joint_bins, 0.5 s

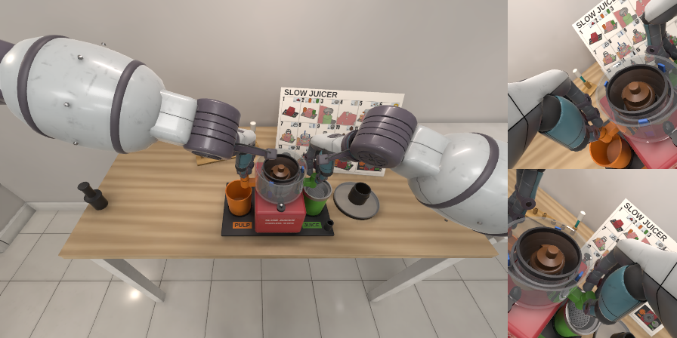R joints 69 57 -51 133 42 -83 54, 600 -177 182, 0 0 -100, 98 18 0, 10, tips 22 42 153, 34 74 155, 8 70 154. L joints 129 38 -116 130 48 -69 95, 599 27 199, 0 0 -100, -99 17 0, 0, tips 21 -50 152, 34 -64 154, 8 -64 154. Torso joints 466. Base. Head 0 48. Camera 202 0 644, 67 0 -74, 0 -100 0

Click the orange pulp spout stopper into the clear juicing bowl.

125 127 126 126 124 131 128 0 129 134 125 127 125 126 128 126 127 125 126 124 126 122 130 131 0 128 128 128 128 129 128 129 129 128 127 128 128 128 128 128
